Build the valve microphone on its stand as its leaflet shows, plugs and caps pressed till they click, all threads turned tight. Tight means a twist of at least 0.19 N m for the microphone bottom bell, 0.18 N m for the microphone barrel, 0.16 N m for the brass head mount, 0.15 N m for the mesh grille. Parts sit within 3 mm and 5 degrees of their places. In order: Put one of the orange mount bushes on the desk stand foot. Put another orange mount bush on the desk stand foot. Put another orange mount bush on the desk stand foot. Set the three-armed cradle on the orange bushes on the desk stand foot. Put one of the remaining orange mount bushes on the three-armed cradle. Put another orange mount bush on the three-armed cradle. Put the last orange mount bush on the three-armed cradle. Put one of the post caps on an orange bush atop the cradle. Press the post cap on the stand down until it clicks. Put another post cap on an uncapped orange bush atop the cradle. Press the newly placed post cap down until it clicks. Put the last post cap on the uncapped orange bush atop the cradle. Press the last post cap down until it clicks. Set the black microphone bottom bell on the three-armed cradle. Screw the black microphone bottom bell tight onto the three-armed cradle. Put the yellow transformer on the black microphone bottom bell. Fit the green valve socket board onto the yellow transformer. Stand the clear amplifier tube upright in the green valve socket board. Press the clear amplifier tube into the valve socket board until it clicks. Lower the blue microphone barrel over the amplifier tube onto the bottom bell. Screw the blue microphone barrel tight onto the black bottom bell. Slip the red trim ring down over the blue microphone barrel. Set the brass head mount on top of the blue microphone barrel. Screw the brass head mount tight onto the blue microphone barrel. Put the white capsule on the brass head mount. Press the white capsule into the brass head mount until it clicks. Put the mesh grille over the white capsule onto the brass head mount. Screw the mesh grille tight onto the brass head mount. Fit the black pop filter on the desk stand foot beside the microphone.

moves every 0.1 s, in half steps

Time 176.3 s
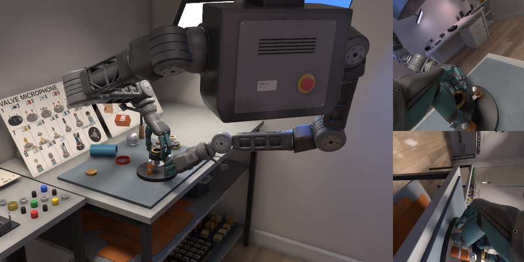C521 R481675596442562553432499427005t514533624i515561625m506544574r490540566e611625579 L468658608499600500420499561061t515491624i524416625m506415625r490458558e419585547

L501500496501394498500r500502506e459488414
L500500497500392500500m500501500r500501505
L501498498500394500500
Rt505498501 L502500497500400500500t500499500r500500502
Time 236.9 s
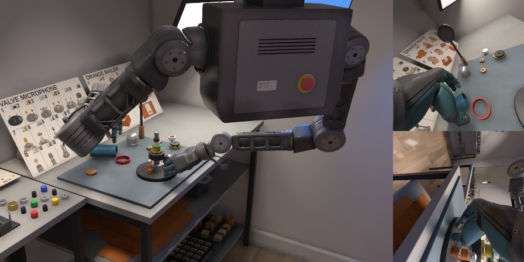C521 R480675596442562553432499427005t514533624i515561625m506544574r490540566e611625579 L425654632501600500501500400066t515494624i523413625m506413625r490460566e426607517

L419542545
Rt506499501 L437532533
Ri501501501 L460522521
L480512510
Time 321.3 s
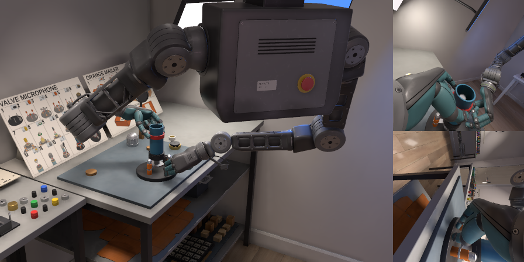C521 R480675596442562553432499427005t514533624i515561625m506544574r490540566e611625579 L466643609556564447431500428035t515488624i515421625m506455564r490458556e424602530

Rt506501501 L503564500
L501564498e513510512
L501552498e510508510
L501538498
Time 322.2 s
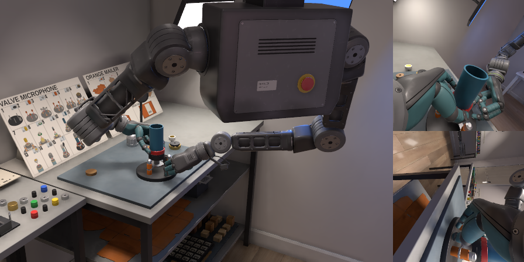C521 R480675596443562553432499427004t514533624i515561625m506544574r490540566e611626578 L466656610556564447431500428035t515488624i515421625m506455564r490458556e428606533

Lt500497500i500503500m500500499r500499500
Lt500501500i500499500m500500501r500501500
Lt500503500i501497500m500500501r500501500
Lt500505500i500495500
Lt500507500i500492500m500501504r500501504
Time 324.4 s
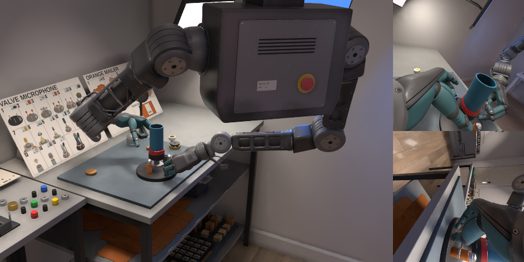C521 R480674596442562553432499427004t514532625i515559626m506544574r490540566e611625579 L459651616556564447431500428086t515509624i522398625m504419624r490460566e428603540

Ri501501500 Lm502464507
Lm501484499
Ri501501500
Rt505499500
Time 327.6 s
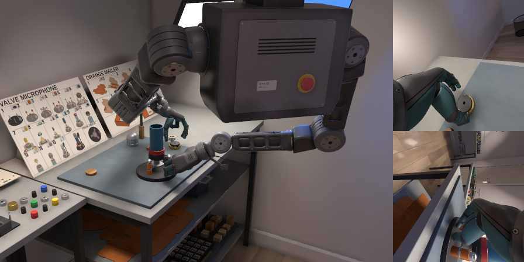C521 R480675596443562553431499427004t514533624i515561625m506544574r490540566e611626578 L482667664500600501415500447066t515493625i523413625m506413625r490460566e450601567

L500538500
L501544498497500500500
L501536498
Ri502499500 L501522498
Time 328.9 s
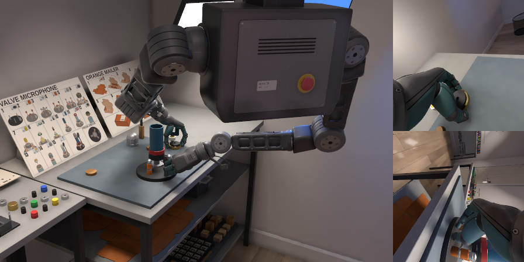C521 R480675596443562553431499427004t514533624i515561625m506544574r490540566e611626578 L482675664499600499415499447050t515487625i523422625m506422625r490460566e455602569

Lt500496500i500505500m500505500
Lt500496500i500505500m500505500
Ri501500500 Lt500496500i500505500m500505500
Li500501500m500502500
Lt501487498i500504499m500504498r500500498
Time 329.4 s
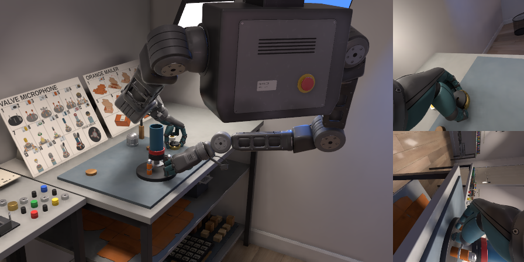C521 R480675596442562553432499427004t514533625i515560626m506544574r490540566e611626579 L482675664499600499415499447044t515485625i523426626m506426626r490460566e455602569

Ri501500499 Lt502479496i499508498m500508497r500500497
Rt505499500 L501496498t502478495i499510498m500510497r500500497
L503476500500502500500t501478495i499512498m500512497r500500497e484492498
L501452498500506500500i499513498r500500497e474486499
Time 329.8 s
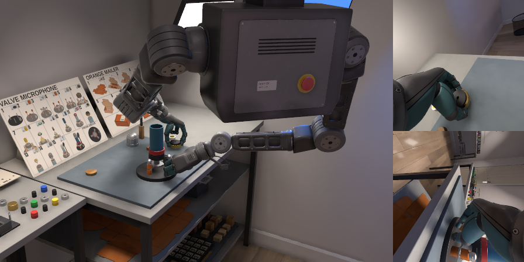C521 R480675596443562553431499427004t514533624i515561625m506544574r490540566e610626578 L482672664499600499415499448041t515482624i524426625m506426625r490460562e454601569

L500422500500518500500r500500497e472476505
L501404498498528499500r500500497e476470513
L502390501498534499500e480462520
L501390498498534499500t501478495r500499498e484458523
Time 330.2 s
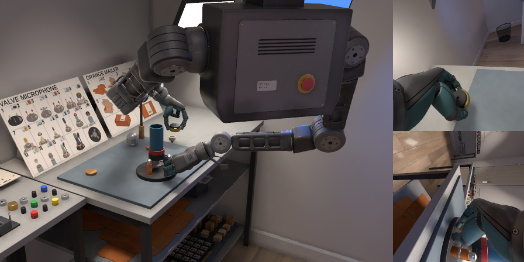C521 R480675596443562553431499427005t514533624i515561625m506544574r490540566e610626578 L482652664499600499406499465041t515483624i524427626m506427625r490459558e448596571

L501390496500534500500
L500394490500534500500
L495402469498534499500r500499499
Ri502499501 L487416446498534499500
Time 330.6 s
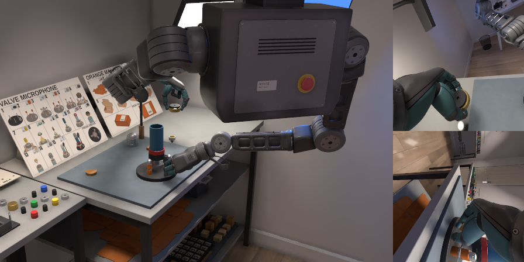C521 R480675596443562553431499427004t514533624i515561625m506544574r490540566e610626578 L481631660499600500401499489041t515483624i524427626m506427625r490458557e445588574

L481442420498534499500
L477468402498534499500t502478495r500499499
Ri501499500 L476490392498534499500
L475500391498534499500e443510435
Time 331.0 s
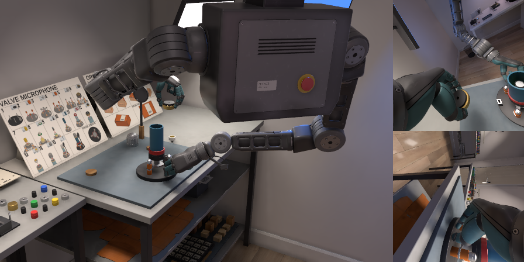C521 R480675596442562553432499427005t514532624i515560626m506544574r490540566e611625579 L476624641499600501401499513041t515483624i524427626m506427625r490457556e434590564

Rt506499501 L475502391498534499500
L473502390497534498500
L476504389497534498500
L477506395498534499500
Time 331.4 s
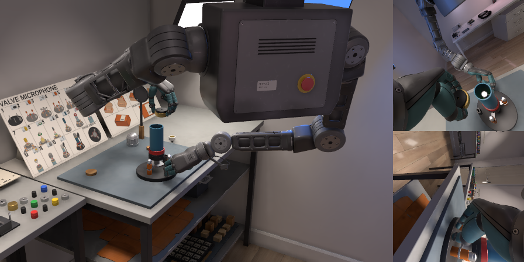C521 R480675596442562553432499427004t514533625i515561626m506544574r490540566e611626579 L470624619499600500407499536041t515483624i524427626m506427625r490457556e424591550

Ri502500500 L481510413498528499500
Rt506499500 L485514435498520499500
L494512464498512499500
L497508483
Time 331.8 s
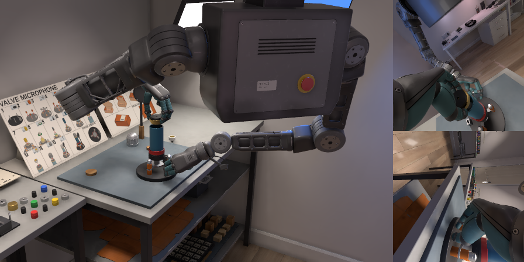C521 R480675596443562553431499427005t514533624i516561625m506544574r490540566e610626578 L468626608500600500412500548041t515483624i524427626m506427625r490457556e419590541

Ri501500500
hold
hold
L501506498496500502500
L502510497493500503500
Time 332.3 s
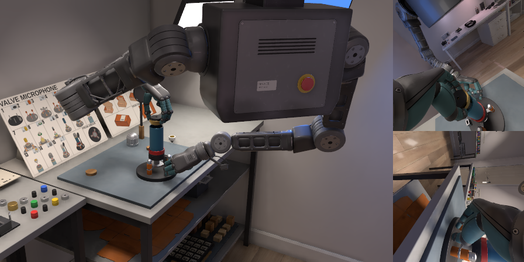C521 R480675596442562553432499427005t514533624i515561625m506544574r490540566e610626579 L467627608499600499412500548041t515483624i524427626m506427625r490457556e419591541

L502514497492500501500
L500514497494500501500
L501514498
L501514498
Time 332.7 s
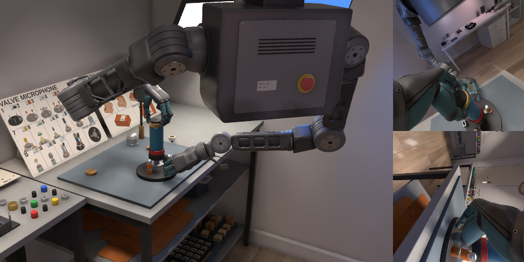C521 R480675596442562553432499427005t514533624i515561625m506544574r490540566e610626579 L467630607498600495412501548041t515483624i524427626m506427625r490457556e420591542

hold
L502508497
hold
Rt506499501
L501504496
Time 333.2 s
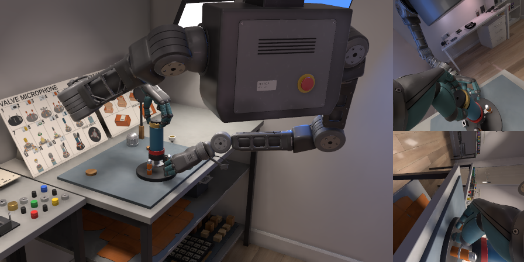C521 R480675596443562553432499427004t514533624i515561625m506544574r490540566e611626578 L467630608498600495412501548041t515483624i524427626m506427625r490457556e420592542

L501496496
L501488498
L501488498
hold
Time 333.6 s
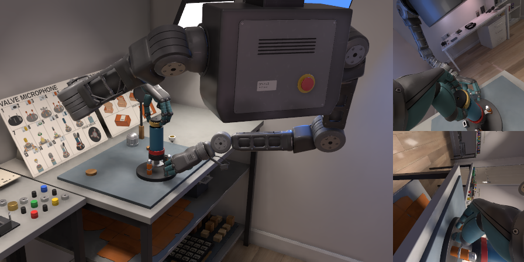C521 R480675596443562553431499427004t514533624i515561625m506544574r490540566e611626578 L467628607498600495412501548041t515483624i524427626m506427625r490457556e420591542

hold
Ri501499501 L501500498
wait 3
Rt506499500
Ri501500500
L501500498503500500500
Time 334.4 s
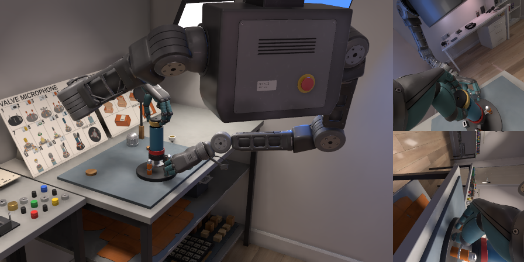C521 R480675596442562553432499427005t514532624i515560626m506544574r490540566e611625579 L467628607498600496412501548041t515483624i524427626m506427625r490457556e420591542

Ri502501499 L503500500507500497500
L503502500507500497500
Rt506500500i501501500 L503502500507500497500
L501504498507500497500t503478496i498512497
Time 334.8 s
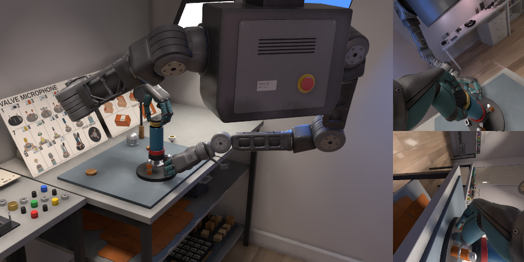C521 R480675596443562553432499427004t514533624i515561625m506544574r490540566e610626579 L468628608500600501412499548041t515483624i524427626m506427625r490457556e419591540

L501506498
L501510498503500500500
L503512500
L501510498
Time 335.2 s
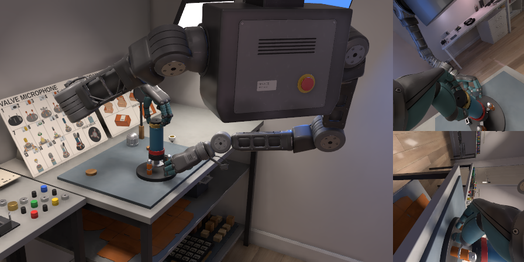C521 R480675596442562553432499427005t514533624i515561625m506544574r490540566e610626579 L468630608500600503412499548041t517484624i524427625m506428625r490457556e419591539

Lt500477495m500509497
Rt506499501
hold
Lt500482497i499509498m500507498
Lt500494499i500503499m500502499
Ri501499500 L501502498500496500500t500501500i500499500m500499500
L501502498500490500500t500503500i500497500m500497500
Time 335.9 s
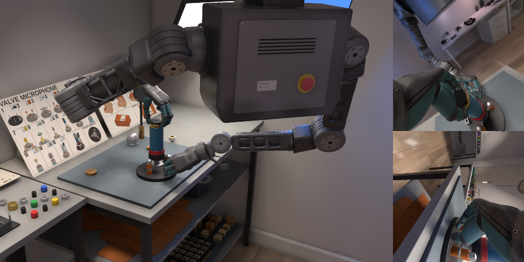C521 R480675596443562553432499427004t514533624i515561625m506544574r490540566e611626578 L468631608500600502412499547044t517485624i524426625m506426625r490457556e419592539

L501502498500478500500t500505500i500495500m500495500
L501502498500444500500t499504500i500493500m500493500r500502504
L501500498500412500500t499501500i500496500m500496500r500501505
L500500497500394500500t499499500r500501505
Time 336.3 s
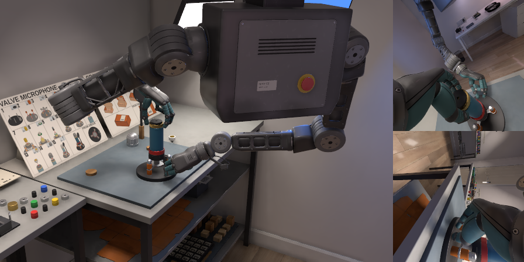C521 R480675596443562553432499427004t514533624i515561625m506544574r490540566e611626578 L468631608499600502401498513055t516489624i524419625m506420625r490458559e416591530

L501500498501390498500r500501506
L501500498501392498500t500499500
L502500497501394498500r500501504
L504500498501394498500e507512436
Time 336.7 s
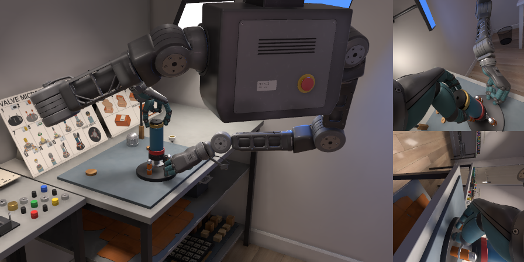C521 R480675596443562553431499427004t514533624i515561625m506544574r490540566e611626578 L467631608498600501419499441053t515487624i524419625m506420625r490460565e411585514

L506500499501394498500e536560447
L506502499501390498500e551580463
L500500500502390501500
L498500499502390501500
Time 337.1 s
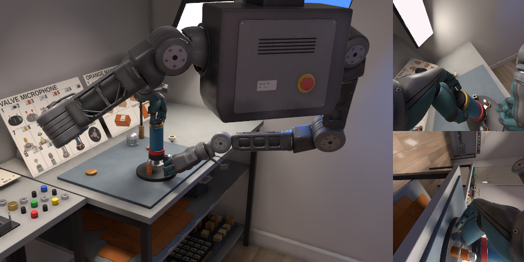C521 R480675596443562553431499427004t514533624i515561625m506544574r490540566e610625578 L468631608498600500481500402053t515487624i524419625m506420625r490460566e419598506

L501500498502390501500
L503500500501388498500
L503498500500392500500
L504500498500428500500
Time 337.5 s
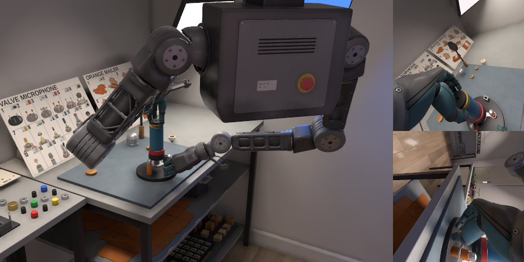C521 R480675596443562553431499427004t514533624i515561625m506544574r490540566e610626578 L467630608500600501555501416053t515487624i524419625m506420625r490460566e435615514

Rt506498500 L504500498499470502500
Ri502498500
hold
L504502498
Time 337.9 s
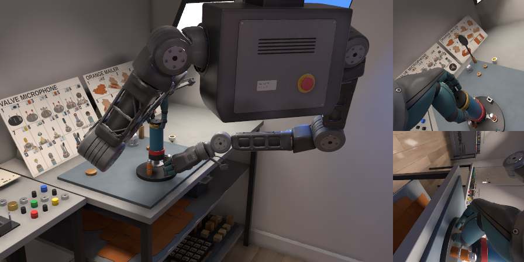C521 R480675596442562553432499427005t514532624i516560625m506544574r490540566e610625579 L467630608499600501566501424053t515487624i524419625m506420625r490460566e439617517

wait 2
Rt506500501i501499501
L503502500
Ri501500501
L501502498
hold
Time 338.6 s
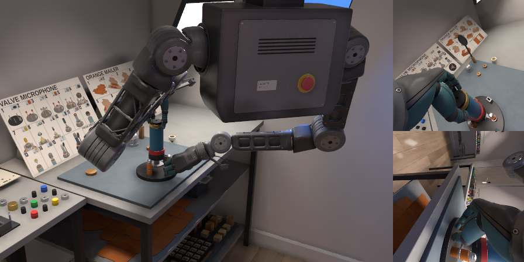C521 R480674596442562553432499427004t514532625i515560626m506544574r490540566e611625579 L468630608499600500565501424053t515487624i524419625m506420625r490460566e439617517

Rt506500500i501501500 Lt500495500i500505500m500505500
hold
Lt499495500i500505500m500505500
Ri501501500 Lt499496500i500499500m500505500
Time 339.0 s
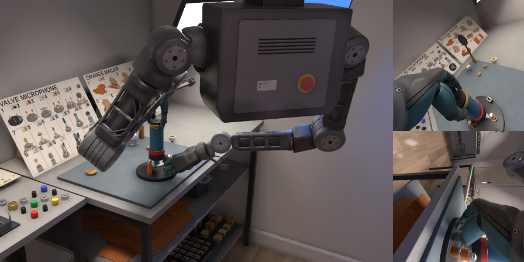C521 R480675596442562553432499427004t514533624i515560626m506544574r490540566e611625579 L468630608499600501565501424044t515483624i524424625m506424626r490460566e439617517

Rt506500500 Lt500501500i500501500m500501500
Ri501501500 Lt500495499i499504500m500503499r500500499
Lt501488498i499507499m500506498r500500497
Lt501482497i499508499m500508498
L502502497500518500500t501484497m500508498r500500497
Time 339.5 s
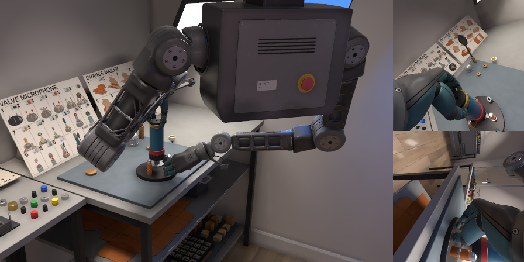C521 R480675596442562553432499427004t514533624i515561625m506544574r490540566e611625579 L468630608499600501565501424041t515481624i524425625m506425625r490460563e439617517

L501502498500556500500t501483497i499509499m500510498r500500497
L500502497498588499500i499510498r500500497
L500502497498602499500m500510497r500500497
L502502497498606499500r500499497
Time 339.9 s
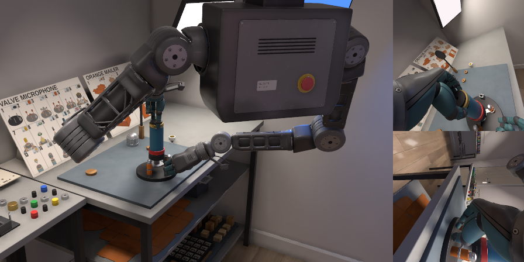C521 R480675596442562553432499427004t514533624i515561625m506544574r490540566e611625579 L468630608498600500510500401041t516481624i524426625m506426625r490460560e426607509

L502502497498606499500
L500502497498606499500
L498502499500606497500i499508499r500499498
L498502499500606497500
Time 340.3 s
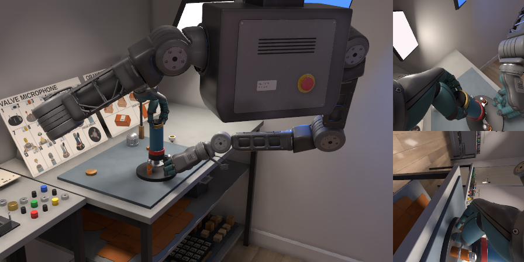C521 R480675596442562553432499427005t514533624i515561625m506544574r490540566e611625579 L468630608498600500440499420041t516481624i524426625m506426625r490458557e415592508

L500502500498604499500e497500552
L501502498498606499500t499483497m500508498r500499499
L503502500498606499500
L502500501498608499500
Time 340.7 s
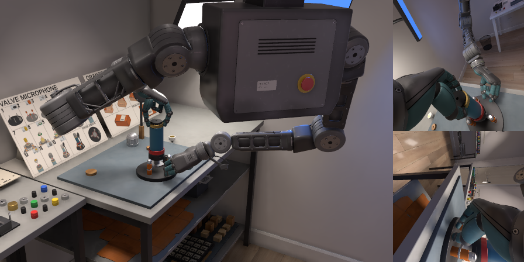C521 R480675596442562553432499427005t514533624i515561625m506544574r490540566e611625579 L468630608499600501402499481041t517481624i524426625m506426625r490457556e415593520

L503500500498608499500
L503502500497608500500
L503502500497606500500e523488595
L503500500497588500500e508470577
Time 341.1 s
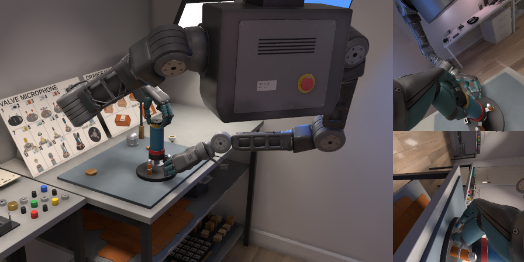C521 R480675596442562553432499427005t514533624i515561625m506544574r490540566e611626579 L468630608499600501414499552041t516481624i524426625m505426625r490457556e420594539

L501500498499550502500t498483496m501508498
hold
Rt506500501
hold
Ri502501500 Lt499490498i500504499m500504499
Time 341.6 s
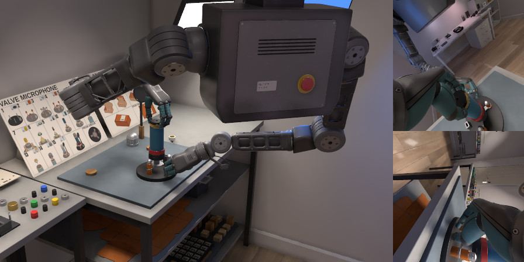C521 R480675596443562553432499427004t514533625i515561626m506544574r490540566e611626579 L468630608499600501422498563041t516482624i524426625m506426625r490457556e420591544

Lt500499500i500501500m500501500e494490501
L501502498500494500500t500502500i500498500m500498500e490482497
Rt506499500 L501502498500486500500t500503500i499496500m500496500e486482492
L501502498500466500500t500505500i499494500m500494500r500501502
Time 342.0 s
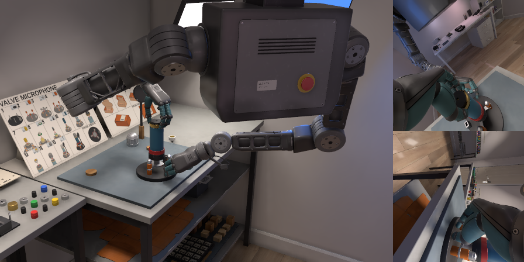C521 R480675596443562553431499427004t514534624i516562625m506544574r490540566e611626578 L468630608498600500419498559046t516484624i524424625m506424625r490457556e419588543

Rt506498500i501499500 L501500498501434498500t499504500i500495500m500495500r500501505
L500500497501410498500t499502500i500497500r500503506
L500502497501400498500r500502506
L501502498500398500500r500501505
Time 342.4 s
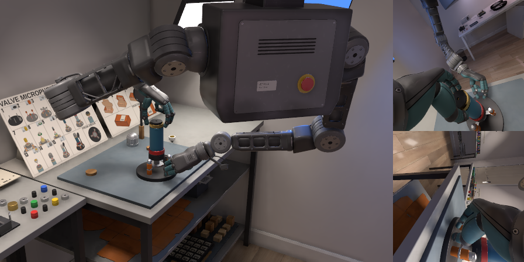C521 R480675596443562553432499427005t514533624i515561625m506544574r490540566e610626579 L468630608499600500400499508054t515488624i524419625m506419625r490460562e413587530

Ri501499501 L501502498502398501500t500499500
L501500498503398500500r500500502
Rt506499501 L502500497503400500500e485472432
L502500497501402498500e499498443
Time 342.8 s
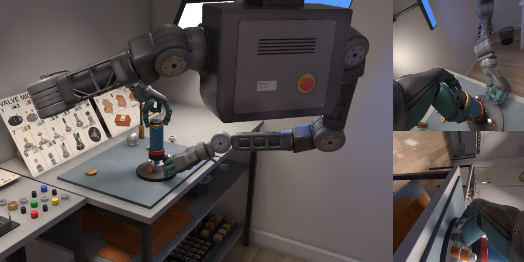C521 R480675596442562553432499427005t514532624i516560626m506544574r490540566e611626579 L467630608498600500420498440054t515487624i524419625m506419625r490460566e409581515

L507502497501402498500e521540451
L504502498503400500500e531558463
L503502500502398501500
L500500500502396501500
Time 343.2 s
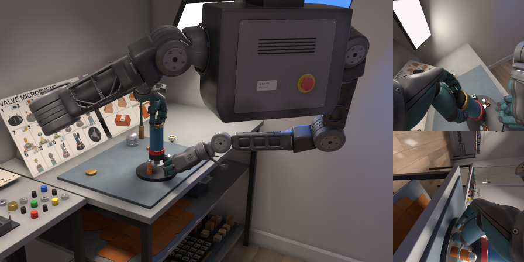C521 R480675596442562553432499427004t514533625i515560626m506544574r490540566e610625579 L468631608499600500477500403054t515487624i524419625m506419625r490460566e414590507

Rt506500500 L502500501502396501500
Ri501501500 L501500498502396501500
L503502500500398500500e572582561
L503502500500412500500
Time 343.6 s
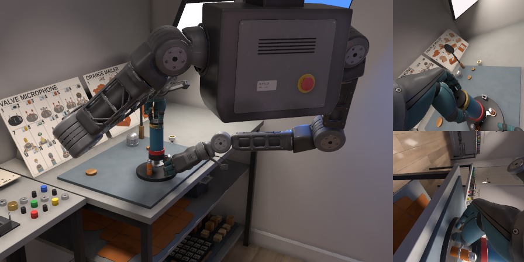C521 R480675596442562553432499427004t514533624i515561626m506544574r490540566e610626579 L468630608500600501547501412054t515487624i524419625m506419625r490460566e426607514

L503500500499448502500
hold
hold
hold
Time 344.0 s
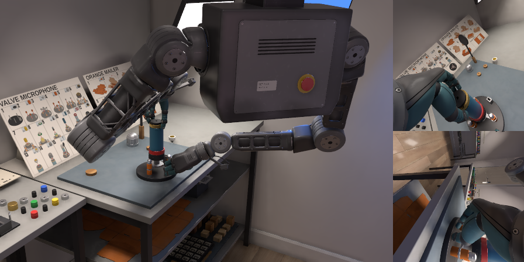C521 R480675596442562553432499427004t514533624i515561625m506544574r490540566e611626579 L468630608499600501566501425054t515487624i524419625m506419625r490460566e432612519

Lt500495500i500505500m500505500
hold
Lt500495500i500505500m500505500
Lt500496500i500505500m500505500
Lt500496500i500502500m500499500
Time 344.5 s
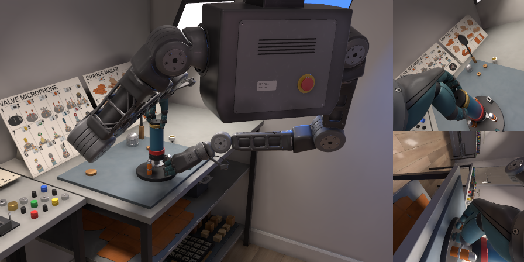C521 R480675596442562553432499427004t514533624i515561625m506544574r490540566e611626579 L468630608499600501566501425044t515482625i524424626m506423625r490460566e432612520

Lm500502499
Lt500489498i500504499m500505498r500499498
Lt501484497i499509499m500509498r500500497
L501502498500516500500r500500497
L501502498500554500500t501484497i499510499m500510498r500500497
L500502497497588500500t501483497r500500497
